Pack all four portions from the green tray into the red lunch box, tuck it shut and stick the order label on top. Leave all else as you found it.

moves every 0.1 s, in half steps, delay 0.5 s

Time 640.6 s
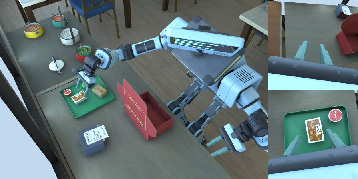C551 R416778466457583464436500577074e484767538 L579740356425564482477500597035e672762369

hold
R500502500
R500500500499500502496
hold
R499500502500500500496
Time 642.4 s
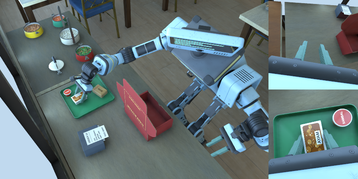C551 R411788463457583465437500577056e485768535 L579740356425564482477500597035e672762369

R580434511500520500500e494490521
R584438515500518500500e489474535
R588444521500516500500e487458545
R591450523500516500500e487448547
R595458525501514498500e490444547
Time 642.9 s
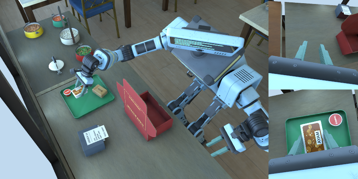C551 R417770464454583467442500581056e483764536 L579740356425564482477500597035e672762369

R596462528499510497500e493442546
R597468529499506497500e496440543
R600474528501504498500e498438539
R603480522501504498500e500438531
R605486514e502436519
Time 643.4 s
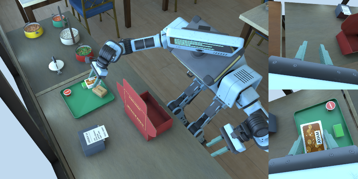C551 R441755469449582475455500589056e480753547 L579740356425564482477500597035e672762369

R605492496501498498500e502432501
R604498480e502430479 Le500502500
R599506458499496497500e503428454 Le498502499
R589512442498494499500e508424439
R580520430500492500500e513428426
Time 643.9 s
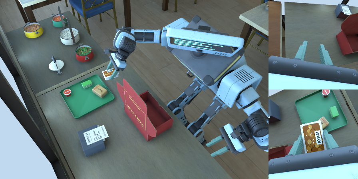C551 R468749476448582477460500592056e480737556 L579740356425564482477500597035e672762369

R572524424501490498500e515446416
R564528418501490498500e513476406
R557528412498490499500e516494401
R551528407498490499500e520502403
R545526406500490500500
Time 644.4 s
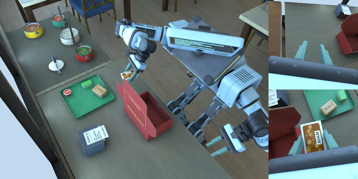C551 R493750467449582476457500590056e482718543 L579740356425564482477500597035e671762369

R539524403499490502500
R536520402
R532512400498496499500
R528506404
R514502440
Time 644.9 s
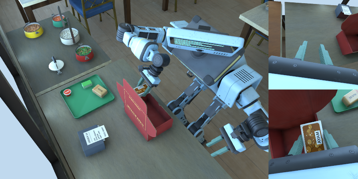C551 R509757445452583472449500586056e487715517 L579741356426564482477500597035e671762369

R504500479
hold
hold
hold
R500498500
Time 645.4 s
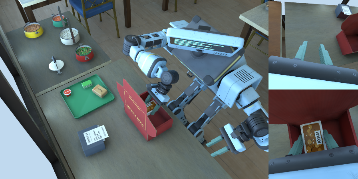C551 R518762419453583470446500584056e497718496 L579741356426564482477500597035e671762369

R496514498
R490544493
R486566488e496528494
R484570487
R487564491
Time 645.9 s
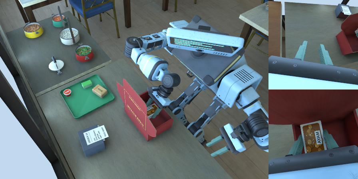C551 R518761418453583469445500584056e497718496 L579741356425564482477500597035e671763369

R490556493
R493544496
R496536498
R498532499
R498532499
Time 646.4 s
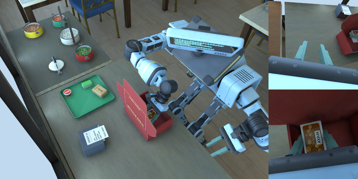C551 R515775416453583470446500584056e496726495 L579741356425564482477500597035e671763369

R498524499500500500510
R500512500500500500509
hold
hold
hold
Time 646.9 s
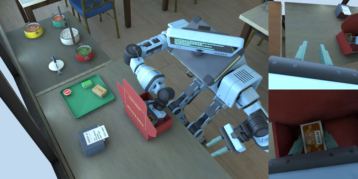C551 R513786415453583469446500584056e496732494 L579740356425564482477500597035e671762369

hold
R500472500
R500442500
R505420503
R508414511e503446508
R507416530502498501500
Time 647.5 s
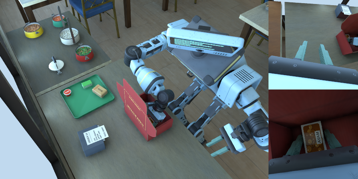C551 R513789415453583469446500584065e496732494 L579740356425564482477500597035e671763369

R499426555502496501500
R482448580502494501500
R466468595503496499500
R454482600503498499500
R447490601503498499503
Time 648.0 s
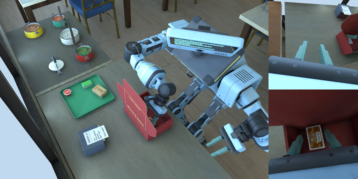C551 R514771417453583469445500584065e495721497 L579740356425564482477500597035e671763369

R442496598e470502614
R438500597
R432502591
R426502586
R419506578
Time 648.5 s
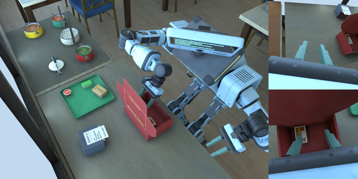C551 R507760439454583469442499581065e485718521 L579741356425564483477500597035e671763369

R412510572e511520604
R405512560
R400512548
R394518537
R391518526499502502503
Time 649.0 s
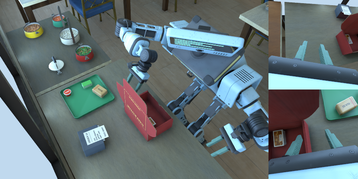C551 R489760464455583469442499581068e481723553 L579740356425564483477500597035e671763369

R391520517
R390520510499500502500
R389522503498498504500e496510494
R389520498496498504500
R389520498
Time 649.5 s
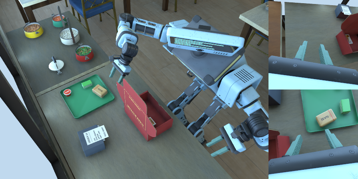C551 R462764477455583469442499581069e484729571 L579740356425564482477500597035e671763369

R390520496496498504500
R389518494495498506500
R389516494495498506500
R388514496495496506500
R395512495494494508500
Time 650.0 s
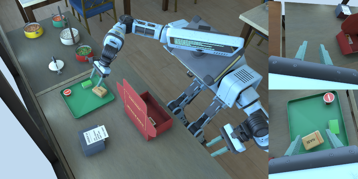C551 R432769478453582467441499581071e483733568 L579741356425564482477500597035e671762369

R436506495
hold
R500496496
hold
R499504497500500500496
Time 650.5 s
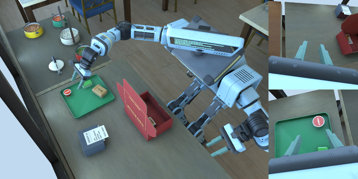C551 R402773478451578462439500579071e480738554 L579740356425564482477500597035e671762369

R493520492
R487538487
R483542485500500500496
R483536485
R485530486500500500496
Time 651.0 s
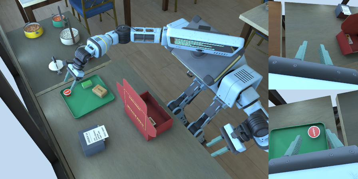C551 R396774477449577460438500579071e480738552 L579740356425564482477500597035e671762369

R486526488
R490516493
hold
hold
R502500501500500500496
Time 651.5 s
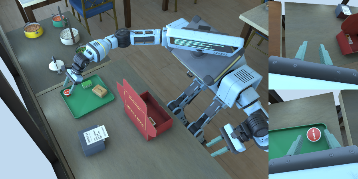C551 R392782474450577460438500579059e479742544 L579740356425564482477500597035e671762369

hold
R500500500500500500496
hold
R500500500500500500496
hold
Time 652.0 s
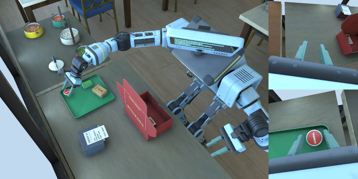C551 R391785472450577460438500579055e479743542 L579740356425564482477500597035e671762369

R500500500500500500496
hold
hold
R500500500500500500496
hold
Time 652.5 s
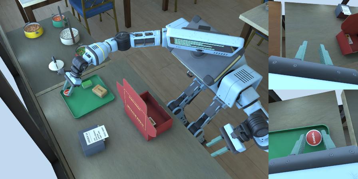C551 R391785472450577460438500579046e479743542 L579740356425564482477500597035e671762369

hold
R502474501
R505450503e499472511
R512434504e500462518
R525434504500502500500
R551438501
R578446496500504500500
R593456497500504500500
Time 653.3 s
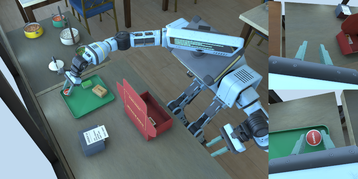C551 R391780473450577460438500579045e479741543 L579740356425564482477500597035e671762369

R598462500500504500500
R599468503
R602472506499502497500
R604476507499504497500e513484542
R604482507500504500500e513486538
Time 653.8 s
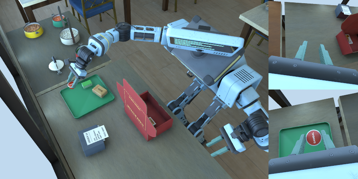C551 R407765473448576462440500580045e480733556 L579740356425564482477500597035e671763369

R606484508e512488530
R605486510501502498500e511490528
R606488506e507490517
R606492502501502498500e504488506
R606494495500502500500e499486488
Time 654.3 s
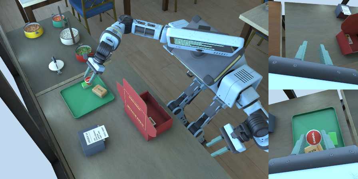C551 R435758475447576463443500582045e484729569 L579740356425564482477500597035e671763369

R604496485500502500500e494482477
R602498470e487480453
R598500455e483476431
R589504439501502498500e482474406
R579506428e486478390
